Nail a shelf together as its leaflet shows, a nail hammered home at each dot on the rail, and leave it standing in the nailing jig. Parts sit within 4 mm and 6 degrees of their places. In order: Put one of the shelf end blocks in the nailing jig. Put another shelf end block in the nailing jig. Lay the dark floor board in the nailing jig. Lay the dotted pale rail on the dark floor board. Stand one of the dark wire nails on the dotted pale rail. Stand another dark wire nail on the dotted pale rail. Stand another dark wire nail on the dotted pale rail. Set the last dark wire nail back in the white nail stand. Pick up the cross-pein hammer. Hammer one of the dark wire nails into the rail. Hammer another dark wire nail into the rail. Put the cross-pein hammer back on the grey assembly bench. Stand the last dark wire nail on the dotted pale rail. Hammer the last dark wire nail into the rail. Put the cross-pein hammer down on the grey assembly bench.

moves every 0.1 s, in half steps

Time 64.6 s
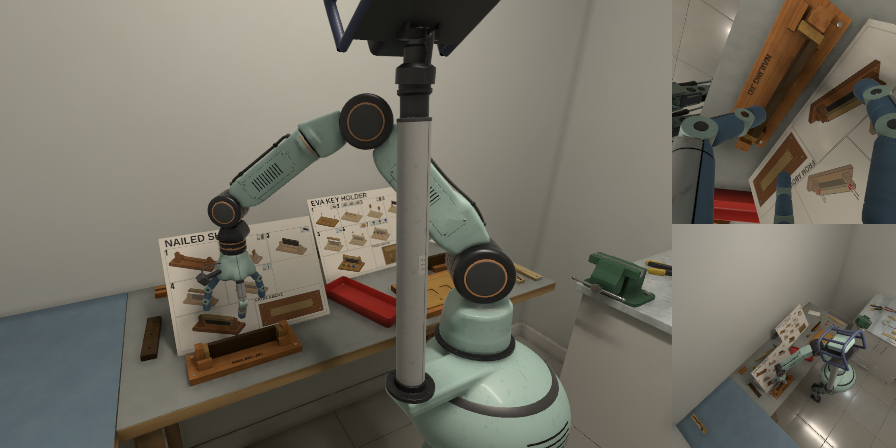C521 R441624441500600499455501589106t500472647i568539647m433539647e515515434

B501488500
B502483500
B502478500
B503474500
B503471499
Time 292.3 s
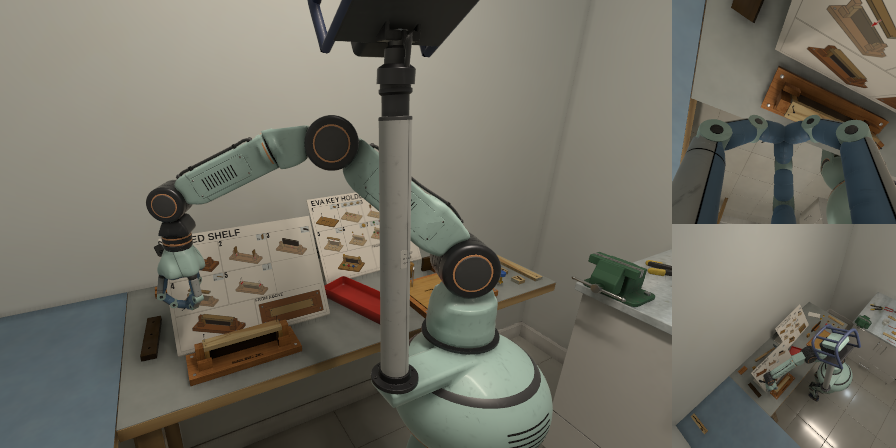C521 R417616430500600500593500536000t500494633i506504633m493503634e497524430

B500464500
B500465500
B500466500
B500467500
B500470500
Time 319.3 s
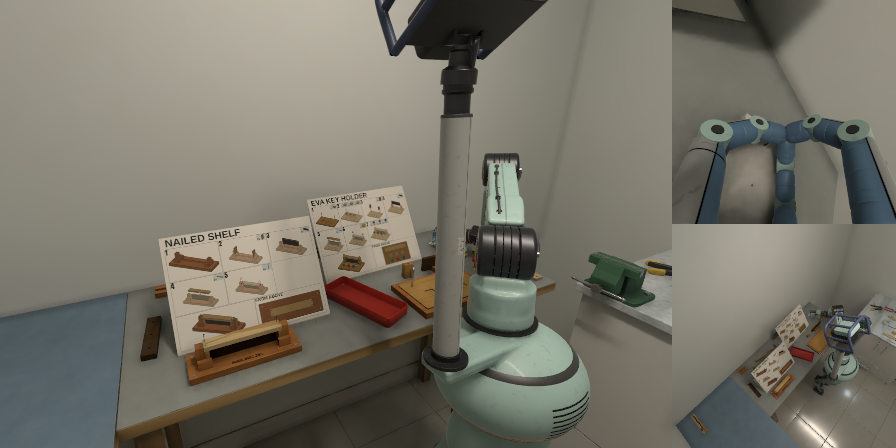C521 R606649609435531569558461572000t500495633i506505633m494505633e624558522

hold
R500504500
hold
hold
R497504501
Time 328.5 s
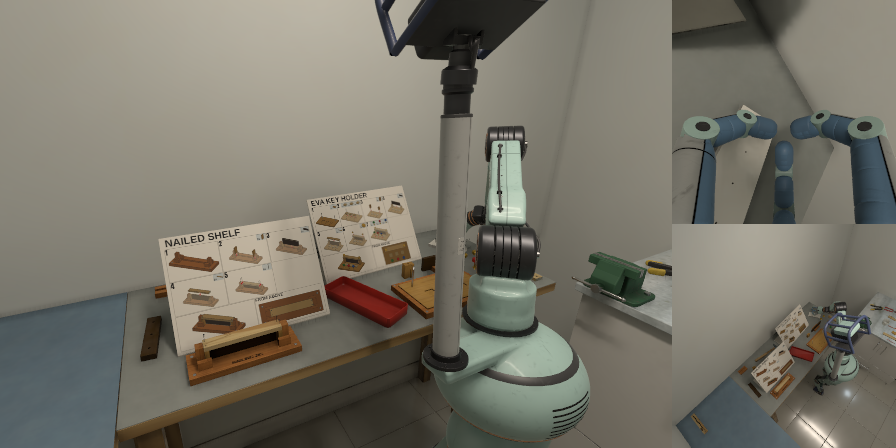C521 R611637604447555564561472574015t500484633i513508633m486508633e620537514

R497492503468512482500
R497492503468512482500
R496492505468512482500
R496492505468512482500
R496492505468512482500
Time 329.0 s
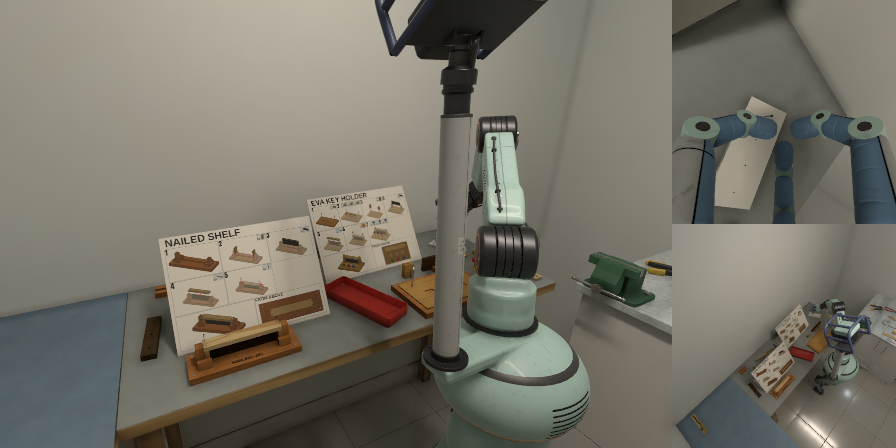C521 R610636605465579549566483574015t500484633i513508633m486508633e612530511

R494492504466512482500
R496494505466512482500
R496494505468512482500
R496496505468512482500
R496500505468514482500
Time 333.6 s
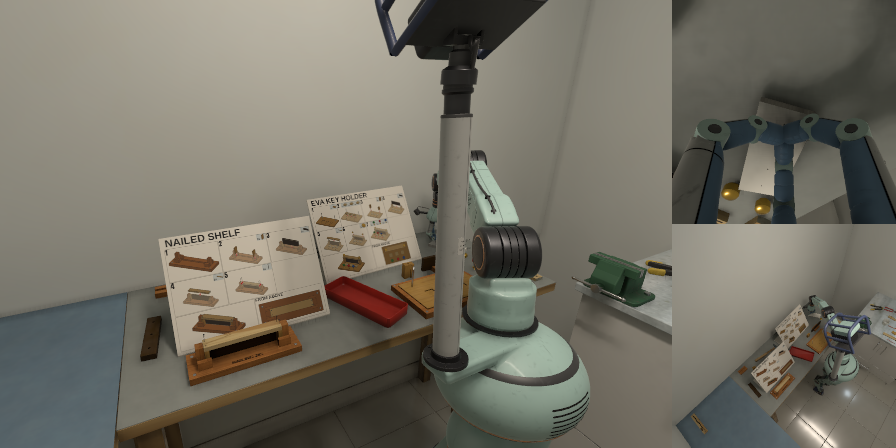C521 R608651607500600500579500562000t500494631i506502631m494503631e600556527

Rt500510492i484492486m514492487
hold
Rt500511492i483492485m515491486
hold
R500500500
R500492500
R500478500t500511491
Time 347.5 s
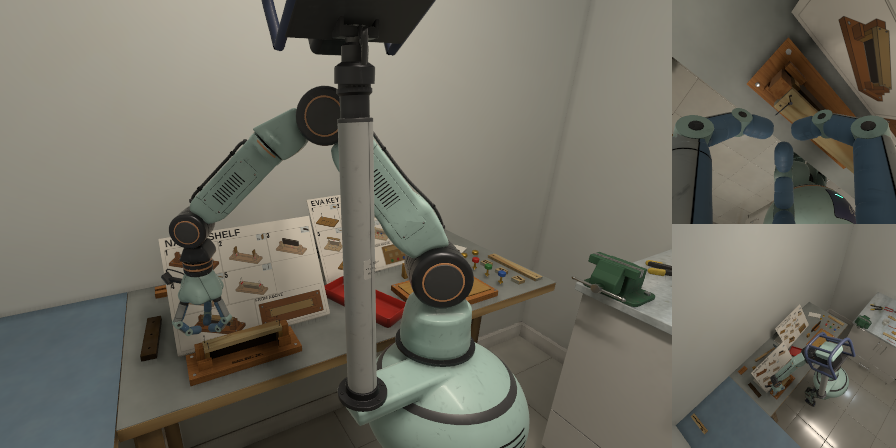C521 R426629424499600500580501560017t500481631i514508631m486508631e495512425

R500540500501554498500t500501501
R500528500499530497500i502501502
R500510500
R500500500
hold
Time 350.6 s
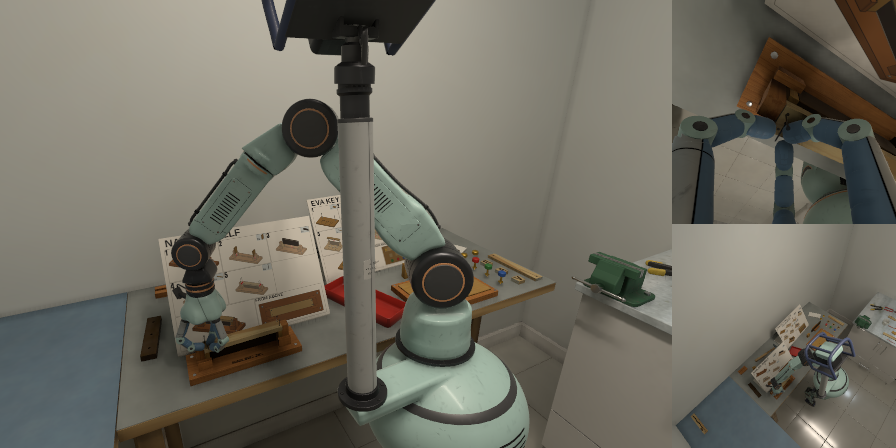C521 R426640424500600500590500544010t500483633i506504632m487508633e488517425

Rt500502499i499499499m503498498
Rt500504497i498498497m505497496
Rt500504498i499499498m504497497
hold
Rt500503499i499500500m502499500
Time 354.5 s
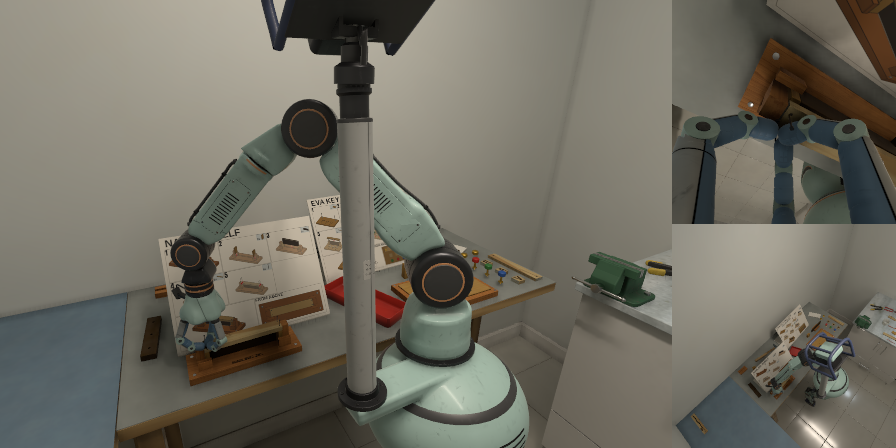C521 R425640424500600500590500544003t500485632i504501631m491505631e488517425

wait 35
Ri498501499m501500499
R502498501t500503499i499501500m501500500
Rt500502499m501500500
Ri500501500m500501500
hold
hold
Rt500502499
hold
hold
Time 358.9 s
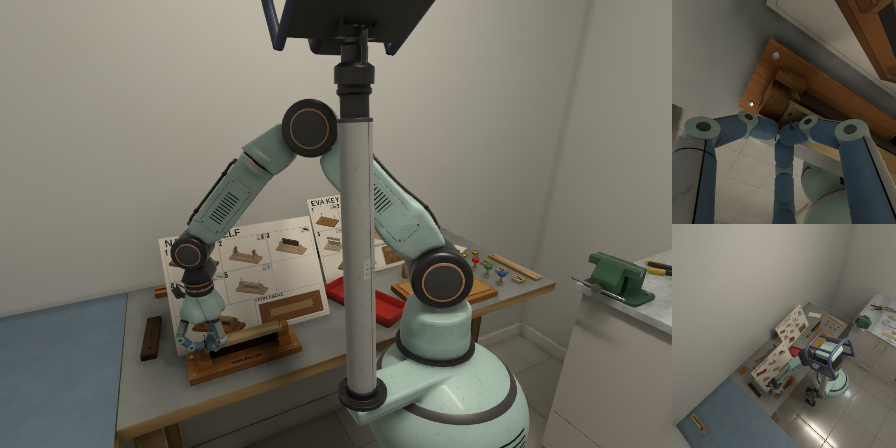C521 R425640424500600500590500544004t500485633i505502631m491506631e488517425

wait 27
R500498500
hold
R502498501
R502498501
hold
hold
hold
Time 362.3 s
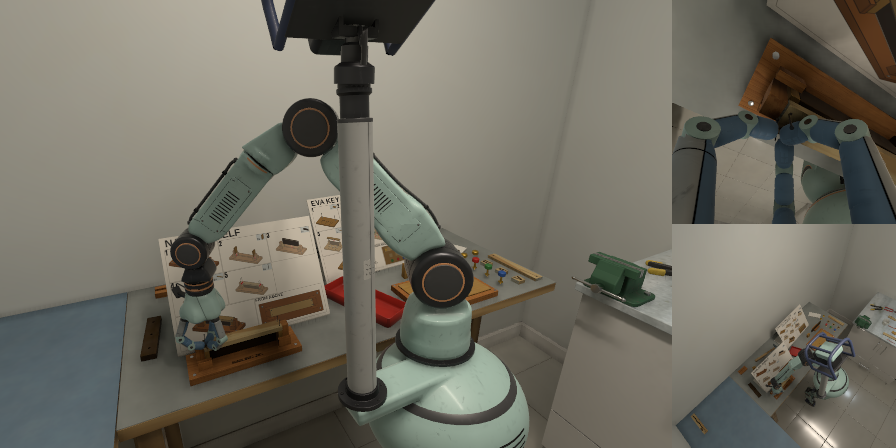C521 R425639424500600500590500544004t500485633i505502631m491506631e488517425

hold
hold
hold
hold
hold
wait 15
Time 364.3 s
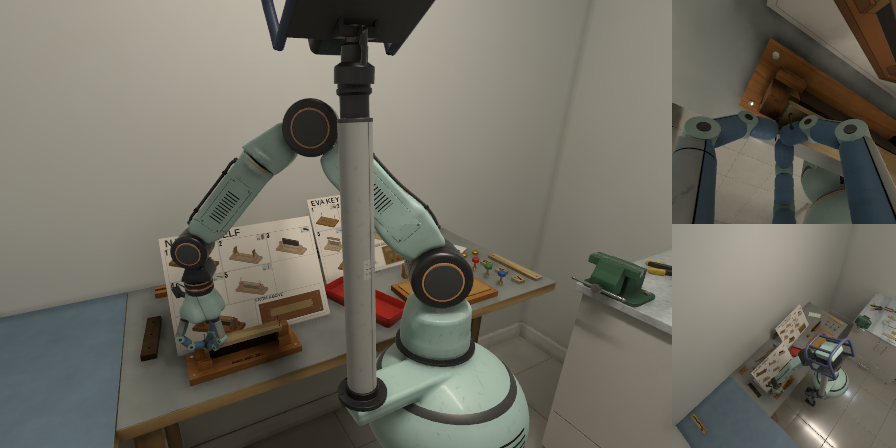C521 R425639424500600500590500544004t500485633i505502631m491506631e488517425

hold
hold
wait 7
R500502500
R500506500
hold
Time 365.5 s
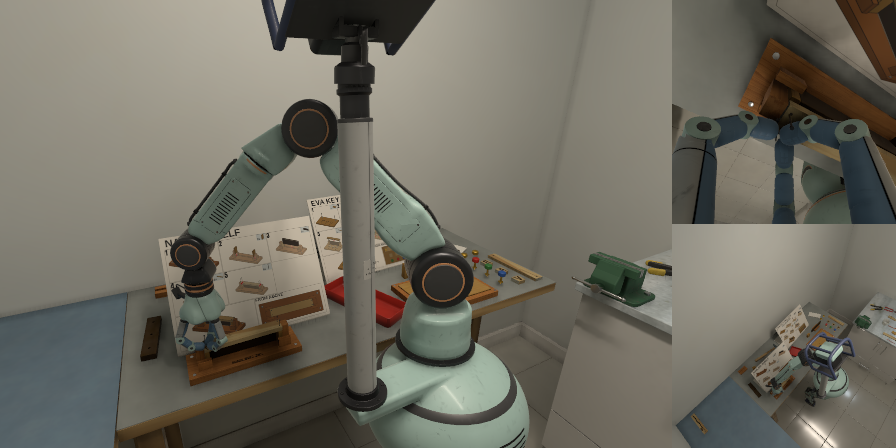C521 R425640424500600500590500544004t500486633i505502631m491506631e488517425

hold
hold
hold
R502500501
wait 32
Ri500501500
Rt500500499i502502501m499501500
R500500500t500498499i507505501m496502501
Rt500497499i510506501m494503501
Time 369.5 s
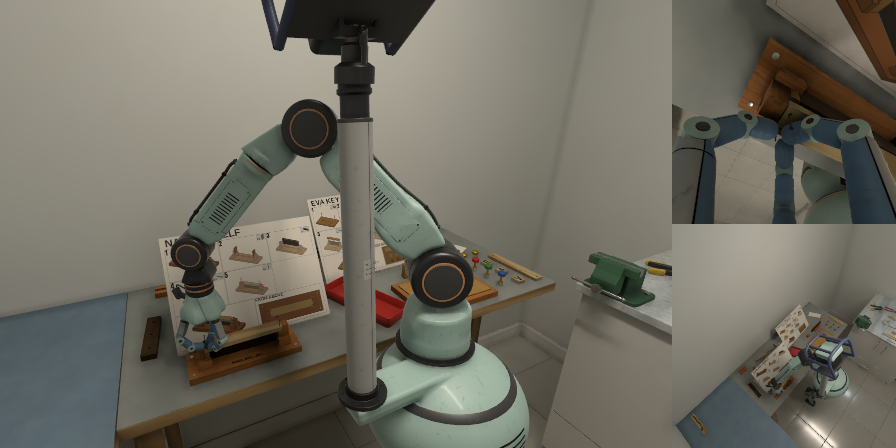C521 R425640424500600500590500544008t500485632i507504632m489507632e488517425

Rt500497500i509505501
hold
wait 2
Ri502501500
Ri502501501
R500498500
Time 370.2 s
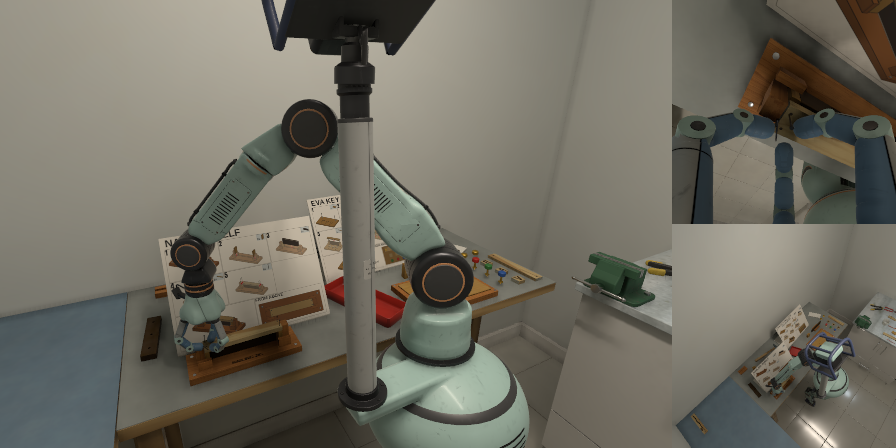C521 R425640424500600500590500544020t500482632i516509632m485509632e488517425

hold
Ri500500501
Ri499500500
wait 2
R500488500
R500476500
R500470500500498500500
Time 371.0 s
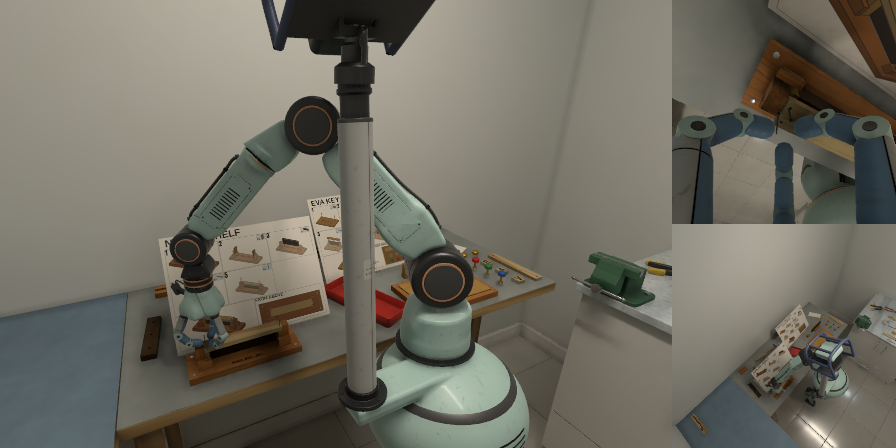C521 R425636424500600500590500544020t500482632i516510633m485509632e489516425

R498472499500492500500
R496482500500468500500
R496494500500442500500
R493498501500432500500
R493500501500430500500
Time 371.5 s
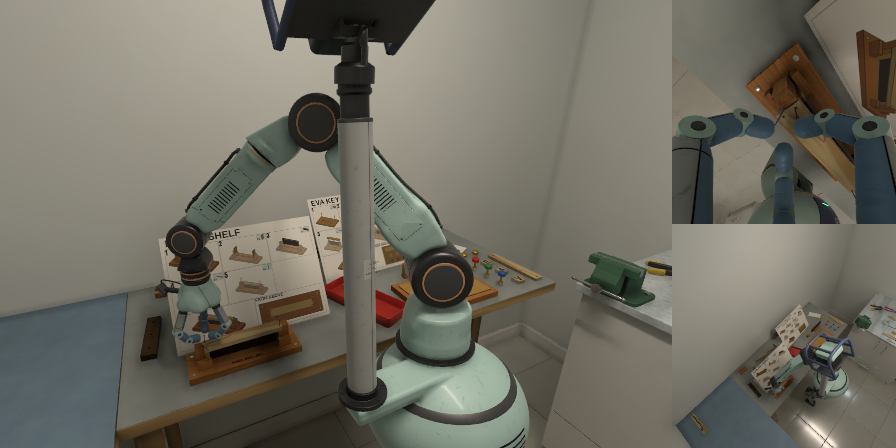C521 R424633424500600500562500578020t500482632i516510633m485509632e491515425

R493500501500430500500
R494500499500430500500
R494498499500428500500
R493498501500432500500
R496500500500460500500
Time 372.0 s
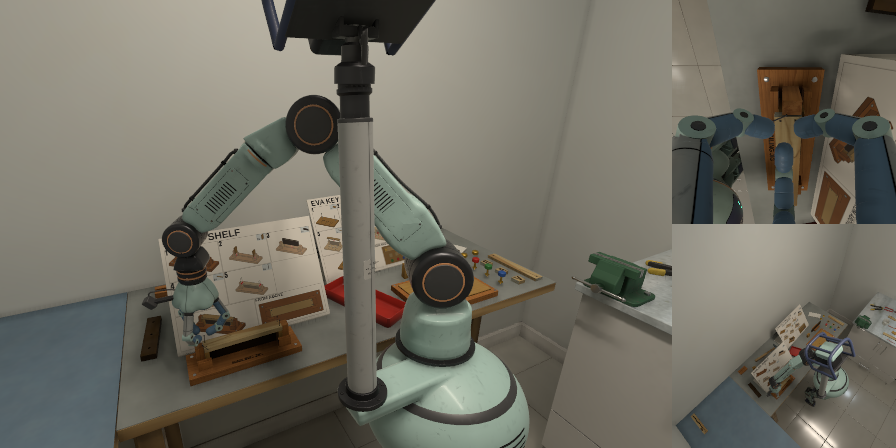C521 R422633424500600500504500600020t500482632i516510633m485509632e490516425

hold
R500500500500498500500
hold
hold
R500510500
R499520502
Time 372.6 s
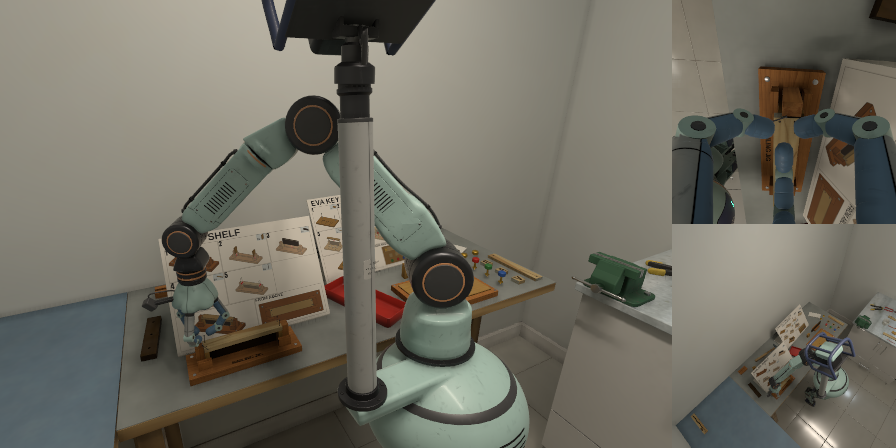C521 R422634424500600500502500600020t500482632i516510633m485509632e489516425

R499522502
R500520500
R500516500
R500512500
R500510500
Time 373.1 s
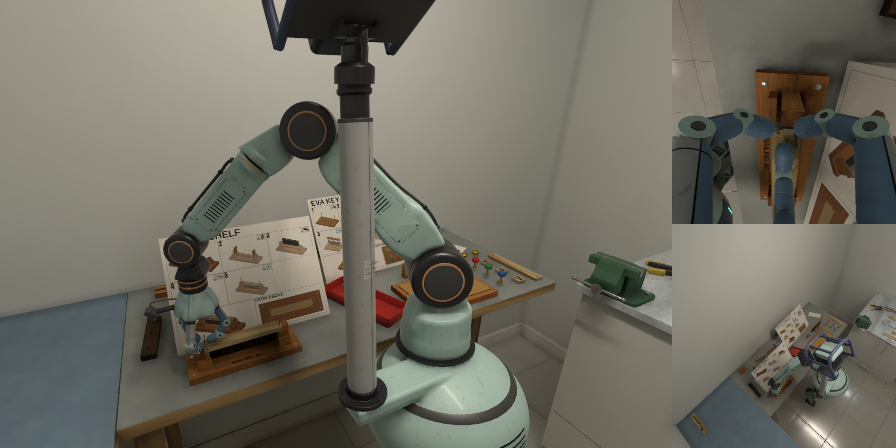C521 R422639425500600500502500600020t500482632i516510633m485509632e487518425

R500510500
hold
hold
hold
Rt500505500i495497499m504498500
hold
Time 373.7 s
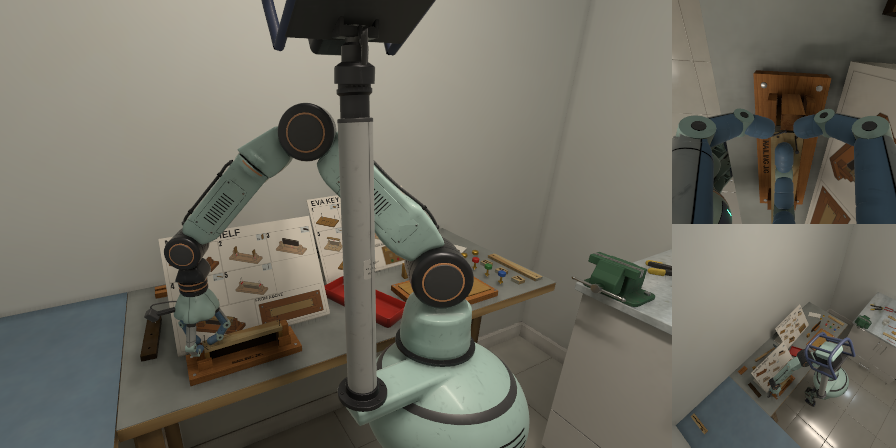C521 R422640425500600500502500600018t500483632i515509633m485509632e486519425

Rt500504500i495497500m504498500
Rt500504500i496497500m504497500
Rt500504500i496497500m504497500
Rt500504500i496497500m504497500
Rt500504500i496497500m504498500
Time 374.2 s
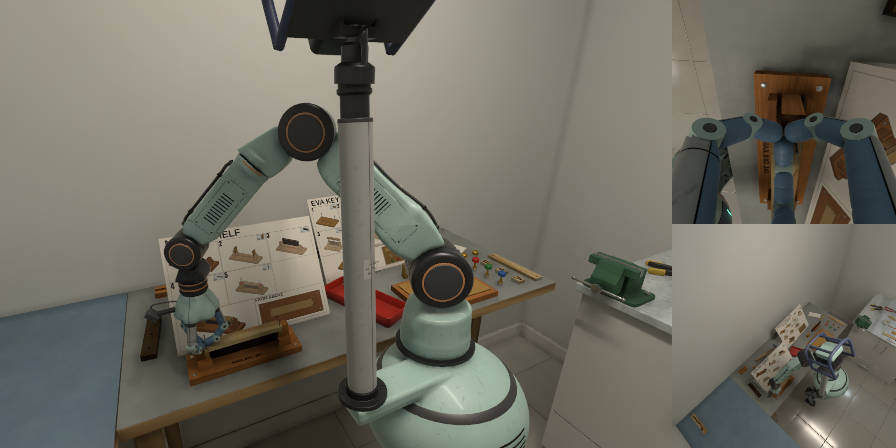C521 R422640425500600500502500600003t500490632i508504633m491505633e486519425

Rt500504500i495498500m505498500
Rm502499500
R500502500t500502498i496498497m504498497
Rt500504497i494497495m506497495
Rm506497496
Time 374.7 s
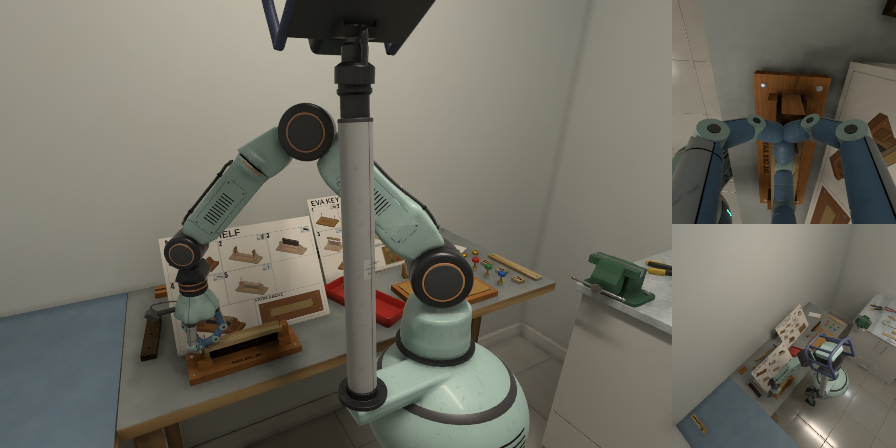C521 R422640425500600500502500600000t500493632i506502633m493504633e486519425

Rt500503499i495498497m505498497
hold
hold
R500498500
hold
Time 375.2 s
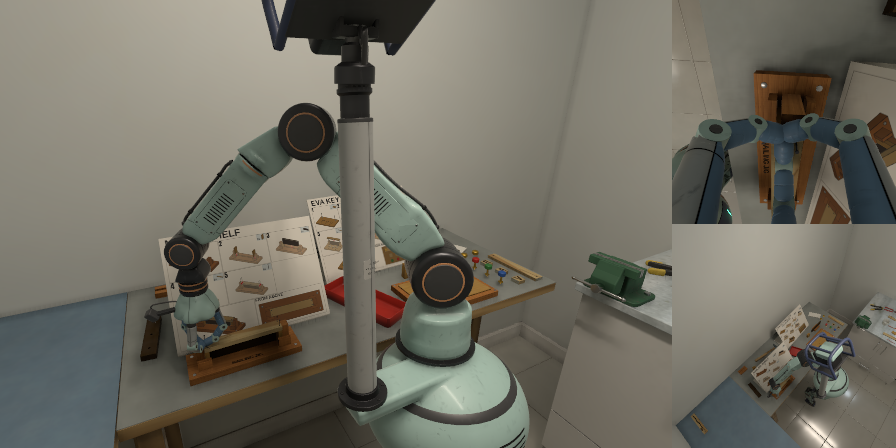C521 R422640425500600500502500600000t500494633i506502633m493504633e486519425

R500496500
R500494500
hold
hold
hold
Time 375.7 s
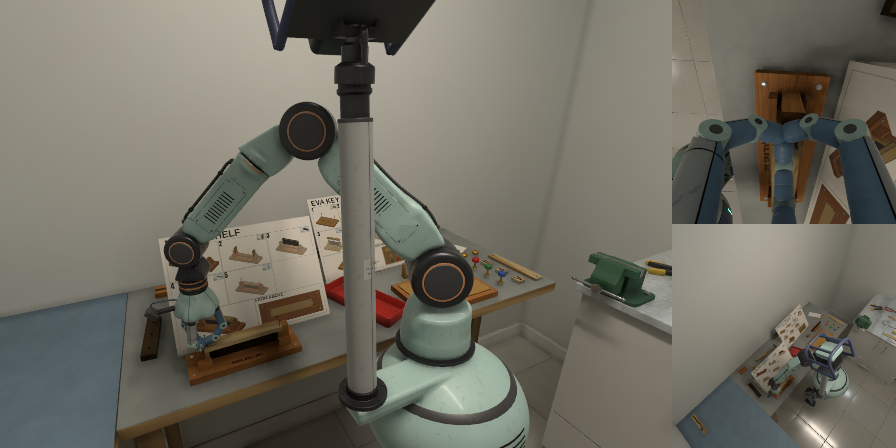C521 R422639424500600500502500600000t500494633i506502633m493504633e487518425

R500488500
R502474501
R508470497500508500500
R517476492498518499500
R527486488498530499500
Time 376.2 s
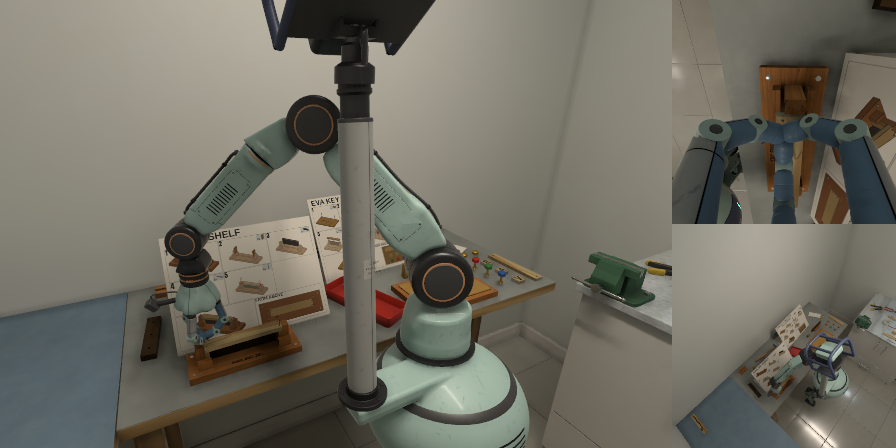C521 R424633424500600500508500600000t500494633i506502633m493504633e491515425

R538496484500542500500
R544500480500548500500
R543502481501548498500m505497497
R542508483501544498500
R539518486500536500500t500502498
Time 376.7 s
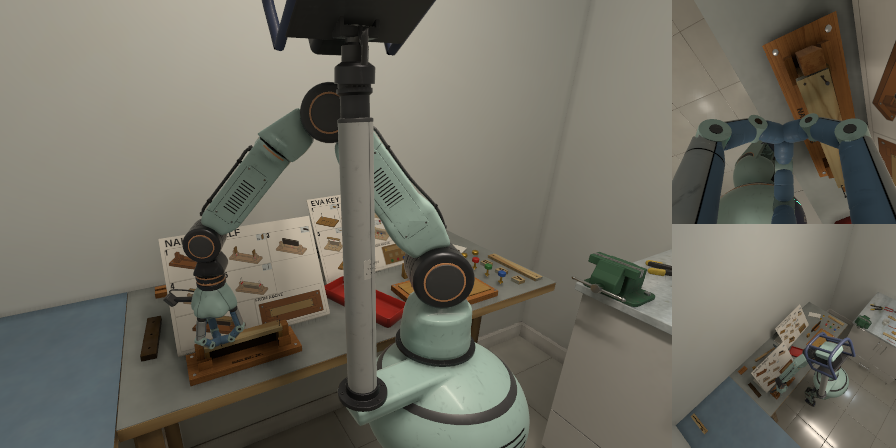C521 R435634419500600500548500588000t500493633i506502633m493504633e497510423

R528530495500522500500
R518538503
R506536507
R502528505
R501514503
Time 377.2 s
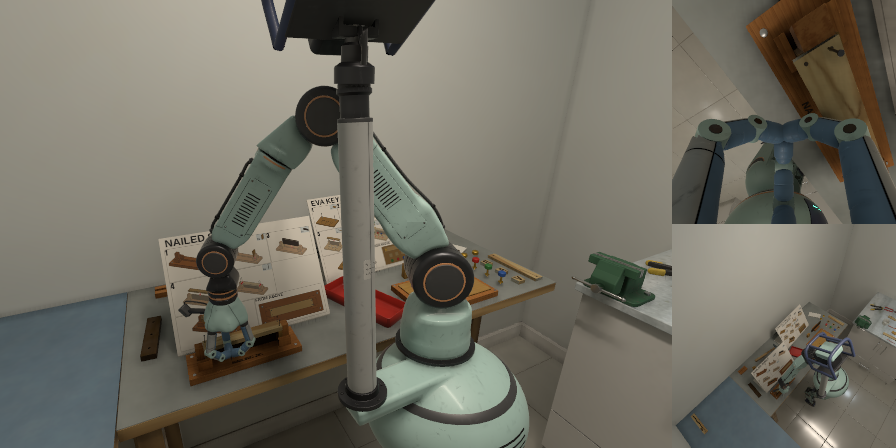C521 R439642419500600500557500582000t500493633i506502633m494503633e494512423

hold
hold
R497500501
R497500503
R498500506
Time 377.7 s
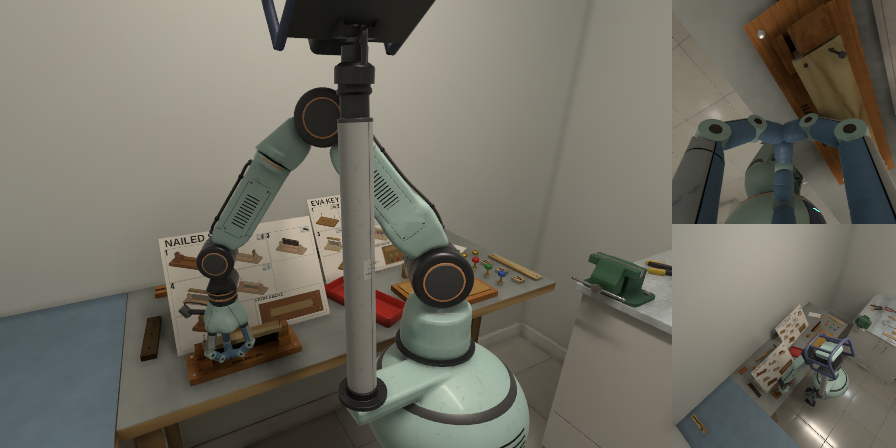C521 R439643420500600500557500582000t500493633i506502633m494503633e494512423

R498500506
hold
hold
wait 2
R504484495
R507466488
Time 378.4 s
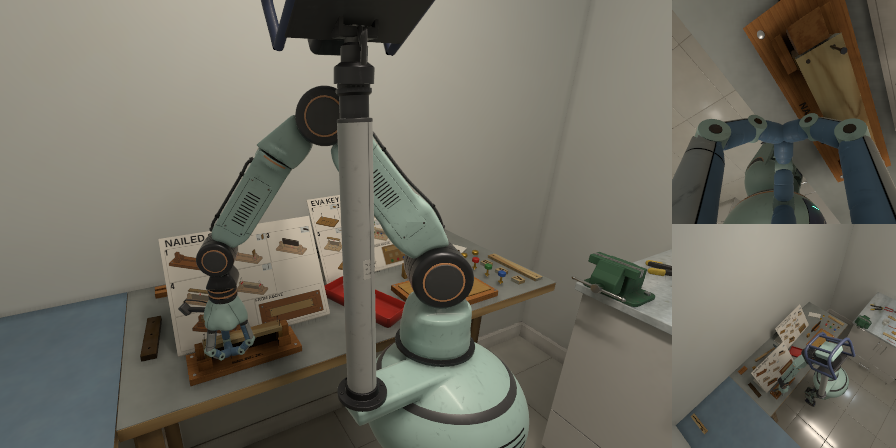C521 R439640419500600500557500582000t500493633i506502633m494503633e494512423

R505446489
R502432494
R501428498
R500436500
R500462500
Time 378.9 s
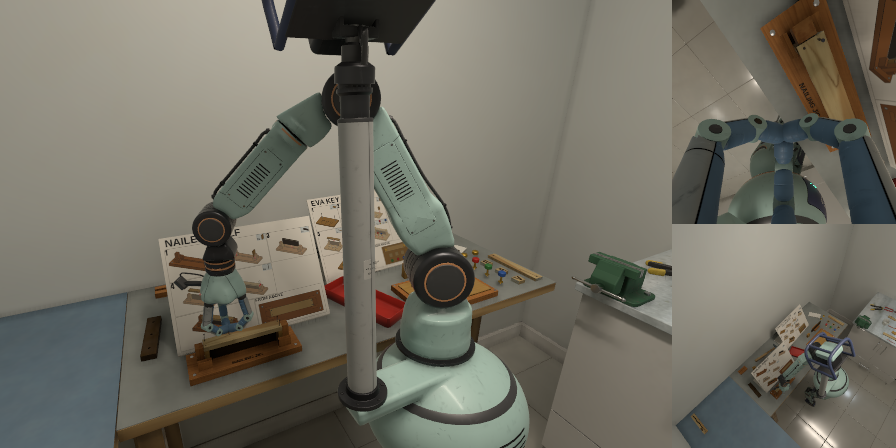C521 R440623418500600500557500582000t500493633i506502633m494503633e505505423

R500488500
hold
hold
hold
B500497500
B500492500
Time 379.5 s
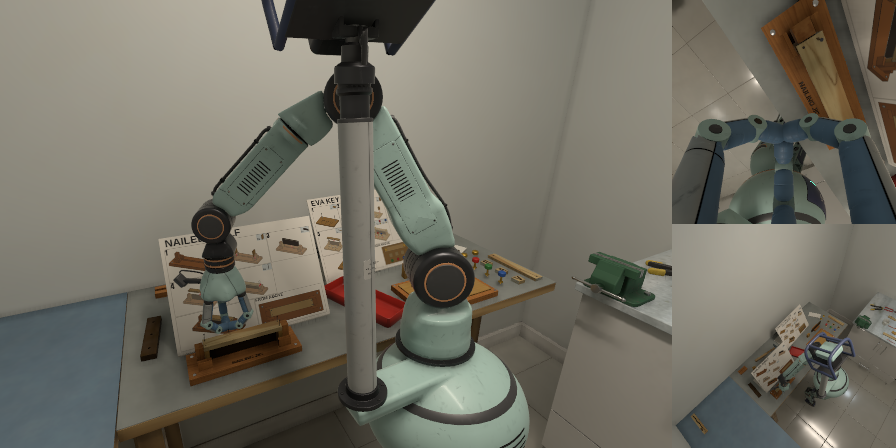C521 R440623418500600500557500582000t500493633i506502633m494503633e507504423

B500487499
B500482499
B500477499
B499473499
B499470499
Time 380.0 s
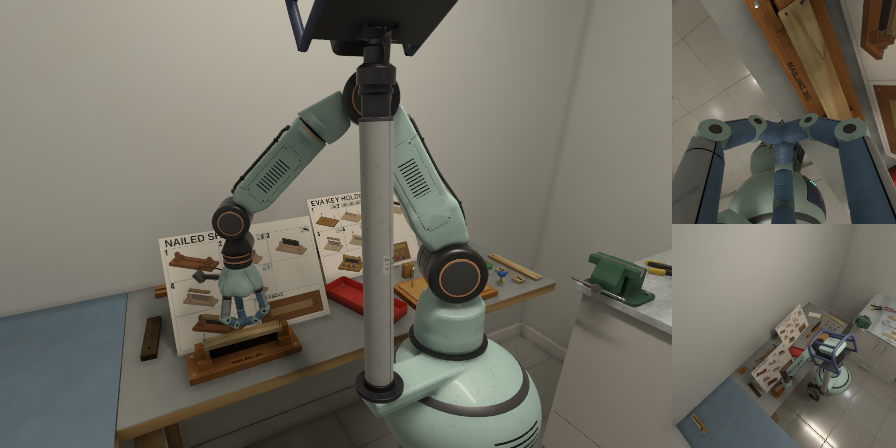C521 R450623423500600500557500582000t500493633i506502633m494503633e516504428

B500467499
B500465499
B500464499
B499463499
B499464499
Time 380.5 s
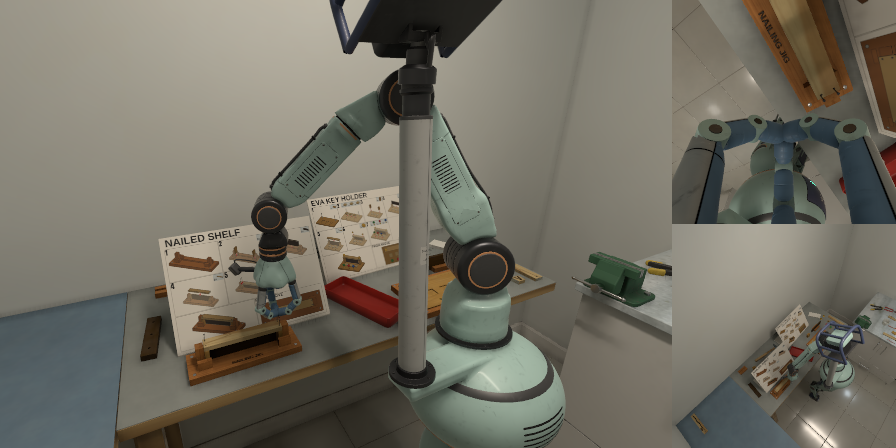C521 R467623432500600500557500582000t500493633i506502633m494503633e533504436

B500466499
B500469499
B500472499
B499475499
B499480499
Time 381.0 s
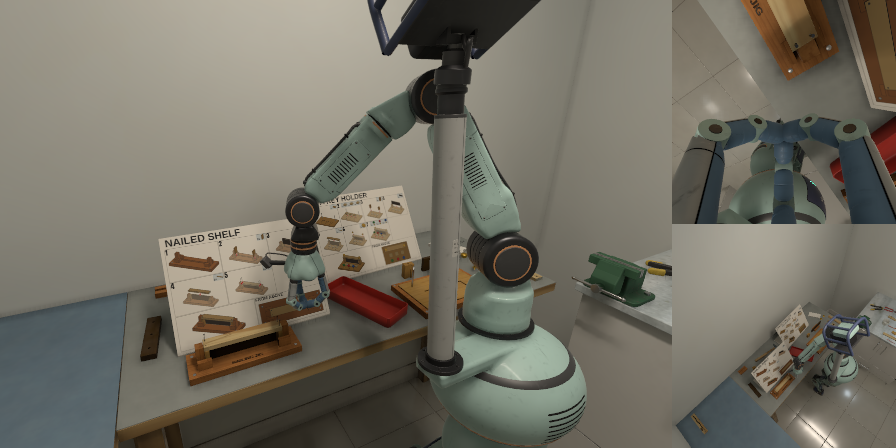C521 R482623440500600500557500582000t500493633i506502633m494503633e549504443

B500485499
B500490499
R496502500 B500494500
hold
hold
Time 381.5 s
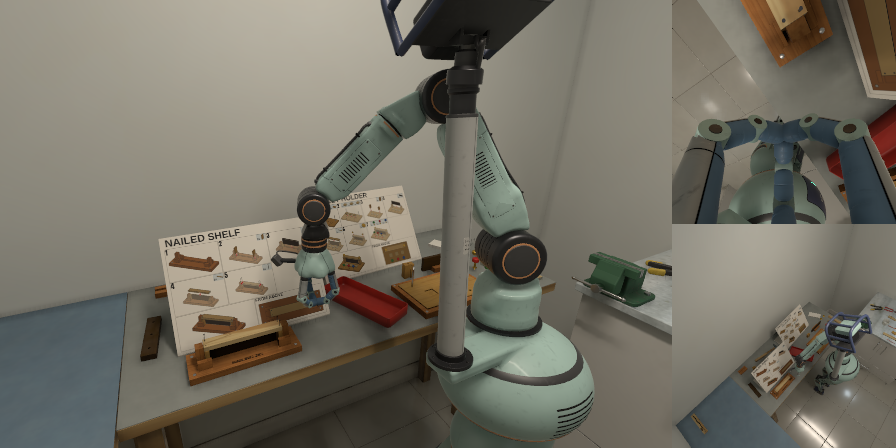C521 R487623442500600500558500582000t500493633i506502633m494503633e553504445

hold
hold
hold
R526498522492500499500
R554496548484498498500
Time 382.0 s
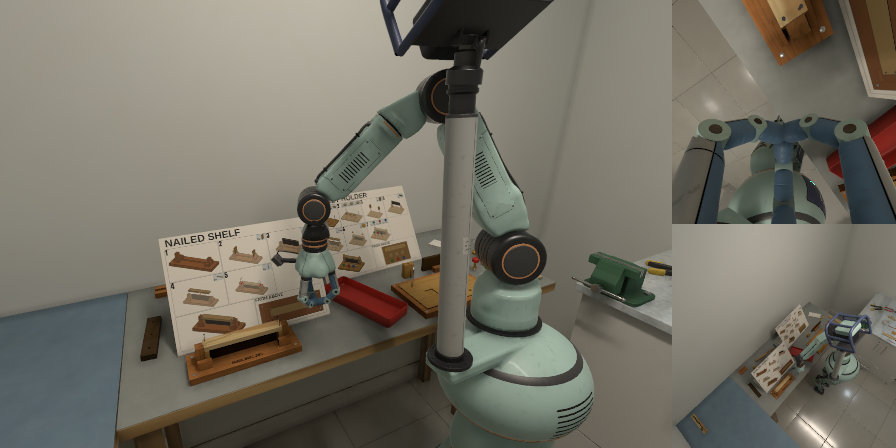C521 R489623443501600498558501582000t500493633i506502633m494503633e554504447

R575494570479498498500
R588494580476500496500
R593494584474504500500t500503498m505497496
R592494586474508504500i494498496m506497496
R590496590476512510500
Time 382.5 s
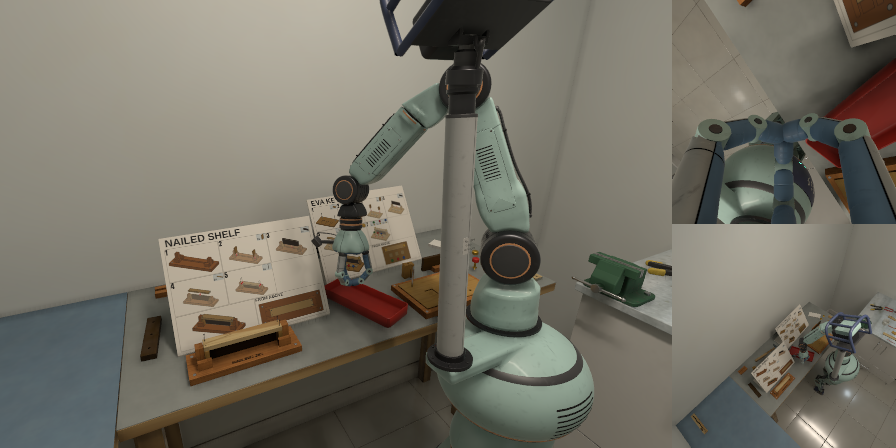C521 R512621464499597475559521578000t500493633i506502633m494503633e570499457

R589500589479516513500
R588502591482520518500
R587502593486524522500
R584504594491526527500
R584506596497526529500
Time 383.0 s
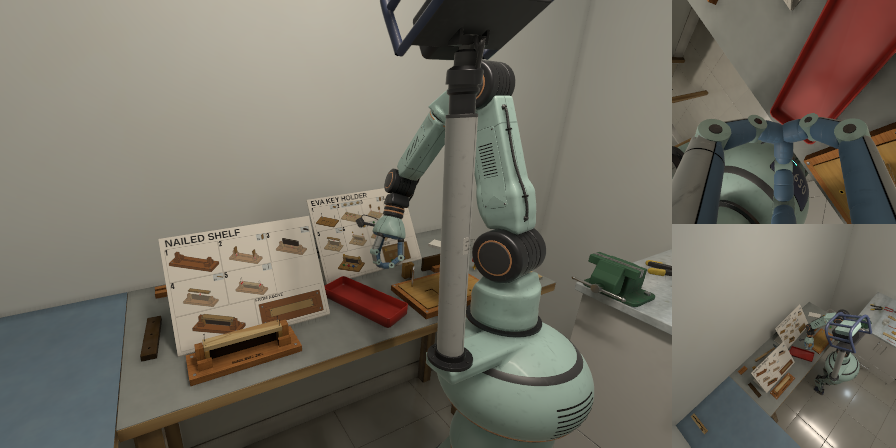C521 R535621488473589462566545560000t500493633i506502633m494503633e581498465

R581508597503526529500
R577508595509524530500
R577510597516522530500
R576512599523520529500
R575512601528518527500
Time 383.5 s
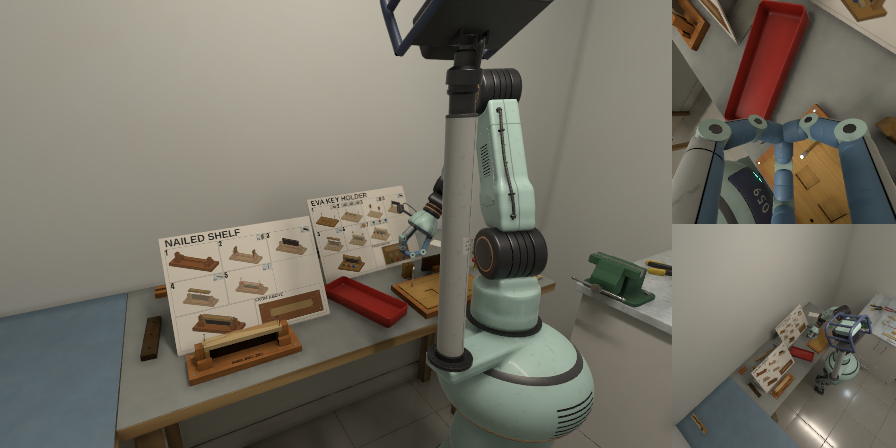C521 R556623515441578480562560551000t500493633i506502633m494503633e592502478

R569512598532514522500
R569514600537512520500
R566516601541508517500
R563516602545506512500
R561518603548504509500
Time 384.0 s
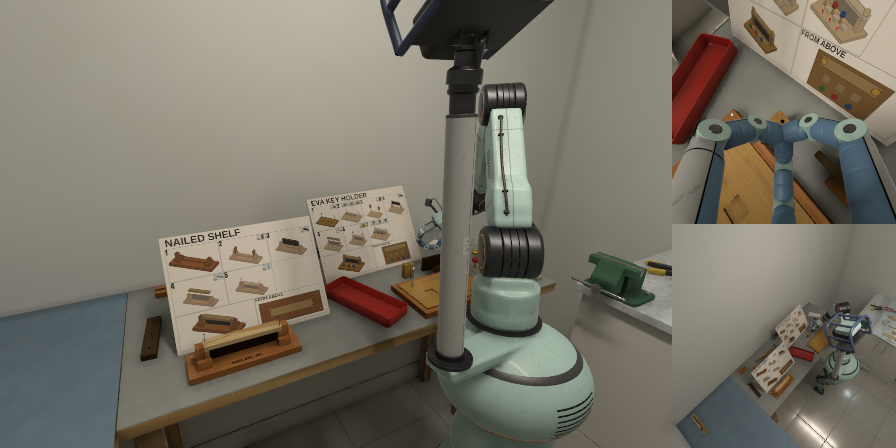C521 R574626543427567512557551565000t500493633i506502633m494503633e605510492

R558518605550502506500
R557520606551502502500
R556520606551502497500
R552520604552500494500
R549522605554500490500
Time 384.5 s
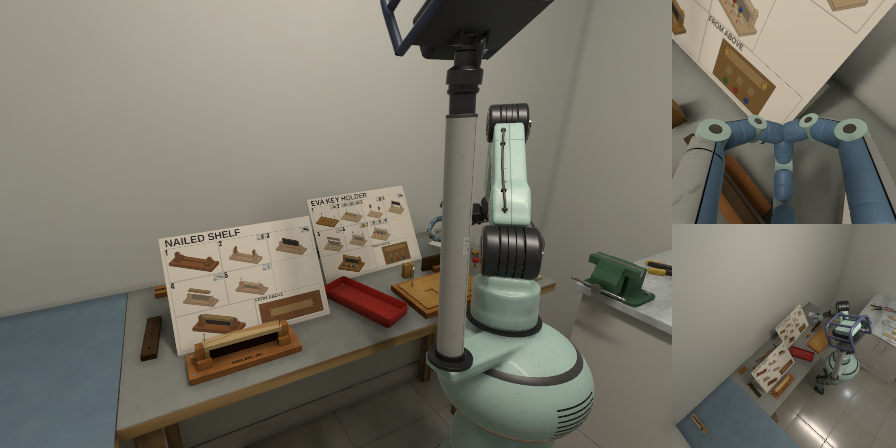C521 R590630573426554541557516581000t500493633i506502633m494503633e616523505

R550524608556500486500
R547524611556500485500
R543526609555502482500
R540532601553502481500
R534538586546502482500
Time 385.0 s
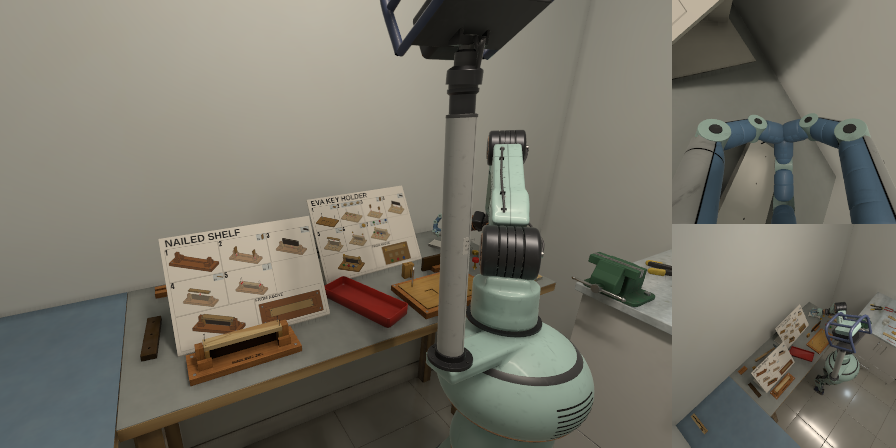C521 R604636602433537565555467576000t500493633i506502633m494503633e623542517

R518548555531502489500
R503552523
R496534505
Rt500502498i495499497m505498497
R496502498
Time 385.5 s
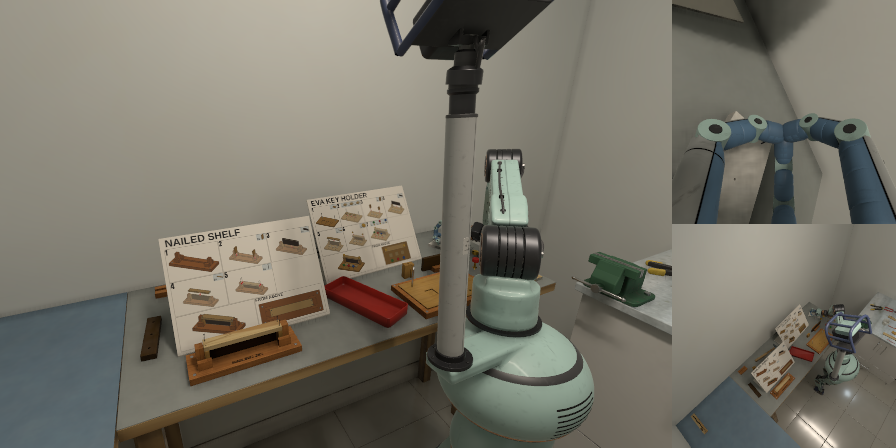C521 R607645610435531570554454570000t500493633i506502633m494503633e625554522

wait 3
R498502499
hold
R498500499
hold
hold
